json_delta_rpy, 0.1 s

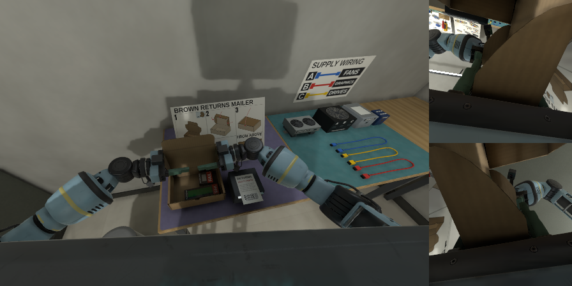R 460 41 145, -10 98 -18, -99 -10 -2, 58. L 453 102 146, 23 -96 -17, 97 24 0, 58. Base. Head -2 48. Camera 134 -3 607, 67 -2 -74, -3 -100 0

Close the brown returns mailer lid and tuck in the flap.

{"right": {"position": {"x": -6.2, "y": -1.6, "z": -4.3}, "rotation": {"roll": -0.4, "pitch": -4.7, "yaw": -0.2}, "grip": 0.48}, "left": {"position": {"x": -5.7, "y": -0.6, "z": -3.6}, "rotation": {"roll": 1.9, "pitch": -4.3, "yaw": 0.1}, "grip": 0.48}}
